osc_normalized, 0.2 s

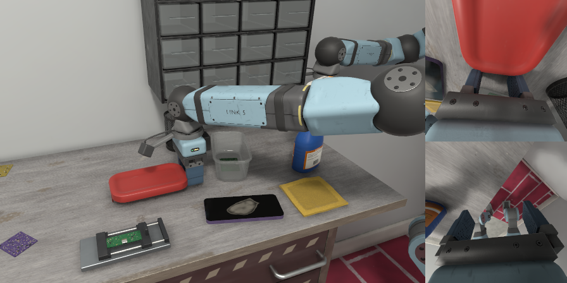R 583 -93 883, 0 0 -100, 0 -100 0, 94. L 822 258 823, -3 -3 -100, 71 -71 0, 49. Camera 510 838 1243, 36 -81 -46, -91 -40 0

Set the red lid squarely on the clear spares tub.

[0.000, 0.000, 0.000, 0.000, 0.000, 0.000, -1.00, -0.038, 0.023, 0.220, 0.008, -0.019, -0.084, 0.06]
